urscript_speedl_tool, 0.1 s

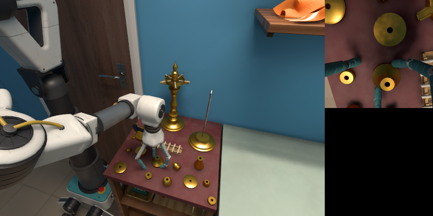R -40 625 442, -1 100 -1, 84 1 54, 64, tips 0 -45 200, 31 17 200, -32 16 200. Camera 638, 0 60 80, 100 1 0

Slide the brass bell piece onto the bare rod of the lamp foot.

speedl(in_tool([-0.031, 0.024, -0.102, 0.00, 0.00, 0.00]), a=5)
rq_move(183)
set_thumb([0.000, 0.000, 0.000])
set_index([0.000, 0.000, 0.000])
set_middle([0.000, 0.000, 0.000])
